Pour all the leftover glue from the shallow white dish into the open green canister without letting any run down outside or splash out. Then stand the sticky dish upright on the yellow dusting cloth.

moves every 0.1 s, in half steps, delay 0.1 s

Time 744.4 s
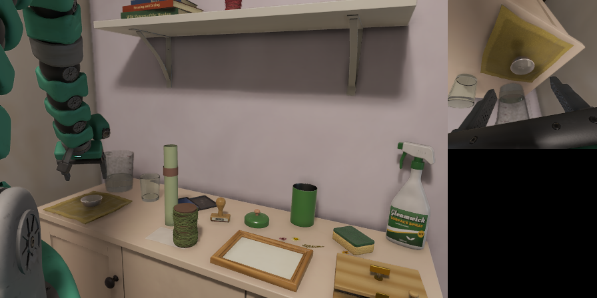C513 R400574467487583555403500477090e420468403

done
